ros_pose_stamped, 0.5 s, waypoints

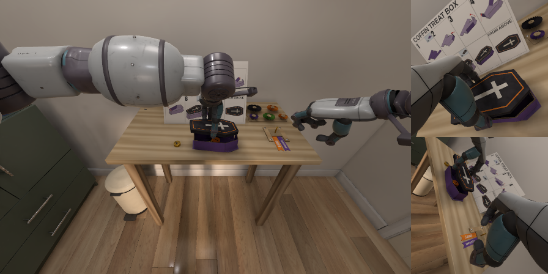R 632 -342 141, 30 -7 -95, 68 72 16, 23, tips 24 28 134, 25 88 135, 8 54 93. L 734 -23 106, 1 4 -100, -99 -17 -1, 87, tips 21 -6 154, 30 -115 155, 6 -113 155. Base. Head 0 40. Camera 256 0 446, 77 0 -64, 0 -100 0
right_pose: {position: {x: 0.6323, y: -0.3420, z: 0.1411}, orientation: {x: 0.375, y: 0.914, z: 0.025, w: 0.156}}
right_gripper: {position: 0.0227}
right_thumb: {thumb_x: 0.0240, thumb_y: 0.0281, thumb_z: 0.1339}
right_index: {index_x: 0.0250, index_y: 0.0879, index_z: 0.1354}
right_middle: {middle_x: 0.0084, middle_y: 0.0545, middle_z: 0.0927}
left_pose: {position: {x: 0.7344, y: -0.0234, z: 0.1059}, orientation: {x: -0.764, y: 0.645, z: 0.010, w: 0.018}}
left_gripper: {position: 0.0872}
left_thumb: {thumb_x: 0.0214, thumb_y: -0.0061, thumb_z: 0.1540}
left_index: {index_x: 0.0299, index_y: -0.1149, index_z: 0.1551}
left_middle: {middle_x: 0.0059, middle_y: -0.1126, middle_z: 0.1545}
base: {forward: 0.0000, left: 0.0000, turn_left: 0.000}
head: {pan: -0.005, tilt: 0.699}

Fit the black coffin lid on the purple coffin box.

right_pose: {position: {x: 0.6323, y: -0.3419, z: 0.1411}, orientation: {x: 0.372, y: 0.915, z: 0.028, w: 0.154}}
right_gripper: {position: 0.0228}
right_thumb: {thumb_x: 0.0239, thumb_y: 0.0282, thumb_z: 0.1339}
right_middle: {middle_x: 0.0084, middle_y: 0.0545, middle_z: 0.0920}
left_pose: {position: {x: 0.7306, y: -0.0530, z: 0.1058}, orientation: {x: -0.735, y: 0.678, z: 0.010, w: 0.021}}
left_gripper: {position: 0.0731}
left_thumb: {thumb_x: 0.0223, thumb_y: -0.0180, thumb_z: 0.1542}
left_index: {index_x: 0.0297, index_y: -0.1050, index_z: 0.1560}
left_middle: {middle_x: 0.0059, middle_y: -0.1100, middle_z: 0.1545}
base: {forward: 0.0001, left: -0.0004, turn_left: 0.000}
head: {pan: -0.007, tilt: 0.699}
